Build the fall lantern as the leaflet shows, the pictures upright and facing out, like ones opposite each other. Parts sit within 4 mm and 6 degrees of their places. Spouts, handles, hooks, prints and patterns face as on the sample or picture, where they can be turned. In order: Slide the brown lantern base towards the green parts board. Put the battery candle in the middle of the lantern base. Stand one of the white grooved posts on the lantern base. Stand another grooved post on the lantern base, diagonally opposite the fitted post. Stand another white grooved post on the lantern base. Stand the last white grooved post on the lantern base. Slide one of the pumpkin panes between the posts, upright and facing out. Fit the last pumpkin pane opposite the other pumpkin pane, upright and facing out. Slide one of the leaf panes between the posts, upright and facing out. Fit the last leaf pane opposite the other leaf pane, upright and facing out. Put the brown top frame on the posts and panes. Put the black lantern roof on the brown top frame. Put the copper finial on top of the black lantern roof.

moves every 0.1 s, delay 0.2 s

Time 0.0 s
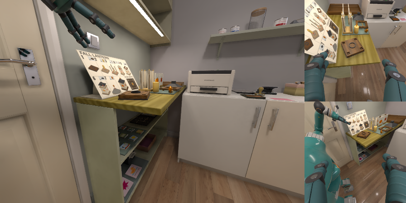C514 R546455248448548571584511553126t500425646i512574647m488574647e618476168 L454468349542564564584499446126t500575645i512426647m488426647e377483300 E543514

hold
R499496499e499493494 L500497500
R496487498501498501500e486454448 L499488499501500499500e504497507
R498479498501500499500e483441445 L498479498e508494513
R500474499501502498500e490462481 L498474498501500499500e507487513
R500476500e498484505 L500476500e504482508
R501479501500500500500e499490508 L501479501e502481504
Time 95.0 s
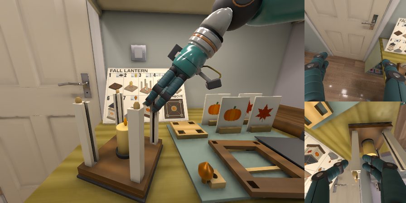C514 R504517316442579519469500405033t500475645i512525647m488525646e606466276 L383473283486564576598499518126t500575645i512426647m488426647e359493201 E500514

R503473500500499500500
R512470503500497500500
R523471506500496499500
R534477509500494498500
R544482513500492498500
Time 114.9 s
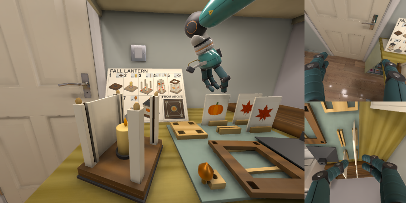C514 R567512349549587504494498600032t500475645i512524647m488524647e575441285 L383473283486564576598499518126t500575645i512426647m488426647e359493201 E500514

R501516500502498500500i500495500m500495500
R501517501t500505500i500495500m500495500
R501518501t500505500i500495500m500495500
R500514500i500495500m500495500
R500508500t500505500i500495500m500495500
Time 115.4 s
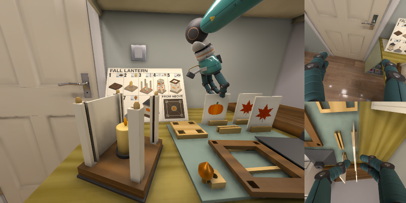C514 R567518349549587507493496600021t500480645i512519647m488518647e576441285 L383473283486564576598499518126t500575645i512426647m488426647e359493201 E500514

Rt500505500i500495500m500495500
Ri500495500m500495500
Rt500505500i500495500m500495500
Rt500505500i500495500m500494500
Ri500495500m500494500
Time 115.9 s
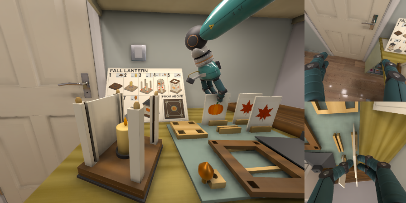C514 R567522349549587507493496600007t500488645i512512647m488511647e575443286 L383473283486564576598499518126t500575645i512426647m488426647e359493201 E500514

Rt500501500i500499500m500499500
Rt500508496i500494497m500494497
Rt500516491i500488494m500488493
Rt500521488i500484492m500483491
Rm500484492
R500499500i500484492
R500498500
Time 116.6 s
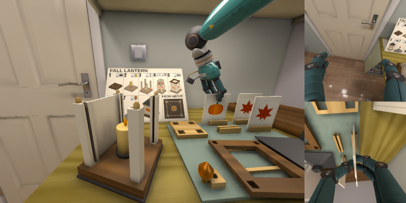C514 R567522349549587507493496600000t500492645i512508646m488507647e575443286 L383473283486564576598499518126t500575645i512426647m488426647e359493201 E500514

R500493500
R500488499
R500482499
R498478499
R493471495500497500500
R486466490500493500500
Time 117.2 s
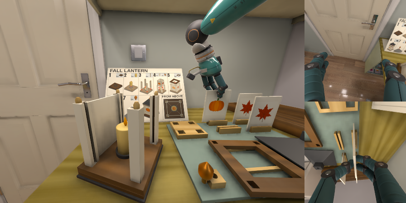C514 R567517349549587507493496600000t500492645i512507646m488507646e576441285 L383473283486564576598499518126t500575645i512426647m488426647e359493201 E500514

R477463482500489500500
R468463476500485500500
R463464472500483499500e498469482
R461467470500482499500
R460469470500481500500
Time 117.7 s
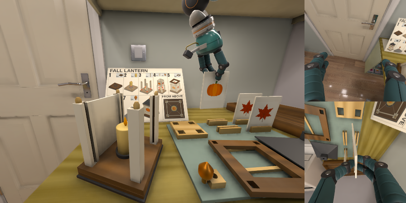C514 R557499343547587516477495597000t500492645i512507646m488507646e577429279 L383473283486564576598499518126t500575645i512426647m488426647e359493201 E500514

R461470470500481500500
R461471469500481500500
R460472469500481501500
R459473468499480501500e492481485
R459474468499480500500
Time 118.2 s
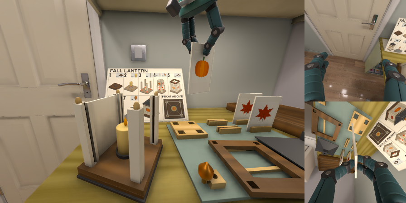C514 R535482327539586532444495583000t500492645i512507646m488507646e575416271 L383473283486564576598499518126t500575645i512426647m488426647e359493201 E500514

R458478468500479500500
R457484468500478500500
R461493471500478500500
R466503475500479501500e491496497
R473512482500482501500e493499500
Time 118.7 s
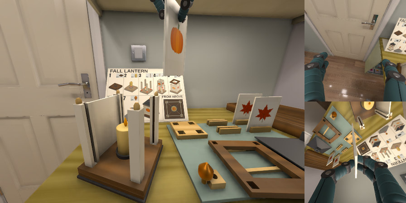C514 R511469311523587544417494555000t500492645i512507646m488507646e569408264 L383474283486564576598499518126t500575645i512426647m488426647e359493201 E500514

R481517487500486500500
R489516493
R496512498499498500500
R500507500
R501504501
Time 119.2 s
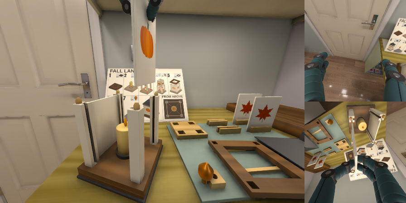C514 R498475302509587549404494529000t500492645i512507646m488507646e564408265 L383473283486564576598499518126t500575645i512426647m488426647e359493201 E500514

hold
R500500500
hold
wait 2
R502504502501499501500
R503508503502498501500
